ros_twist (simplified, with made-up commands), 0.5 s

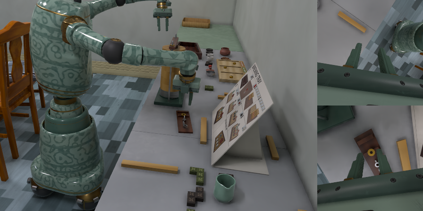R 559 -479 83, 10 22 -97, 89 -45 -1, 30. L 600 186 266, 0 -38 -92, -100 0 1, 38. Base. Camera 181 -1569 618, 21 87 -44, 98 -21 4

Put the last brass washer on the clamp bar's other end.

right_twist: {linear: {x: -0.004, y: -0.002, z: -0.097}, angular: {x: 0.00, y: 0.00, z: 0.00}}
right_gripper: {position: 0.030}
left_twist: {linear: {x: 0.000, y: 0.000, z: 0.000}, angular: {x: 0.00, y: 0.00, z: 0.00}}
left_gripper: {position: 0.038}
cmd_vel: {linear: {x: 0.000, y: 0.000}, angular: {z: 0.000}}
